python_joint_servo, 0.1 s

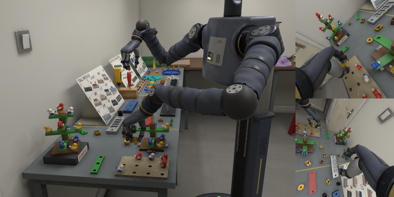R joints 23 58 7 131 76 -97 12, 420 -301 1131, 0 0 -100, 88 47 0, 38, tips 15 20 124, 24 73 125, 6 73 126, -10 41 66, -21 39 60. L joints 63 40 -87 109 40 -56 46, 510 69 914, 0 1 -100, -84 55 1, 16, tips 15 -30 124, 24 -61 125, 6 -60 125, -10 -43 56, -22 -42 51. Torso joints 770. Base. Camera 717 947 1374, -28 -91 -31, -95 30 -3
right.servo_j([0.393, 1.014, 0.115, 2.281, 1.323, -1.686, 0.202])
right.gripper.move(0.038)
right.move_thumb(0.015, 0.020, 0.124)
right.move_index(0.024, 0.073, 0.125)
right.move_middle(0.006, 0.073, 0.126)
right.move_ring(-0.010, 0.041, 0.066)
right.move_little(-0.021, 0.039, 0.060)
left.servo_j([1.105, 0.692, -1.513, 1.900, 0.705, -0.972, 0.801])
left.gripper.move(0.016)
left.move_thumb(0.015, -0.030, 0.124)
left.move_index(0.024, -0.061, 0.125)
left.move_middle(0.006, -0.060, 0.125)
left.move_ring(-0.010, -0.043, 0.056)
left.move_little(-0.022, -0.042, 0.051)
torso.move(0.770)
base.move(0.000, 0.000, 0.000)

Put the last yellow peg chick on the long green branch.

right.servo_j([0.388, 1.013, 0.118, 2.282, 1.321, -1.684, 0.200])
right.move_middle(0.006, 0.074, 0.126)
left.servo_j([1.154, 0.692, -1.565, 1.878, 0.820, -0.862, 0.625])
left.gripper.move(0.001)
left.move_thumb(0.016, -0.040, 0.121)
left.move_index(0.023, -0.057, 0.124)
left.move_middle(0.006, -0.054, 0.123)
left.move_little(-0.021, -0.042, 0.051)
torso.move(0.771)
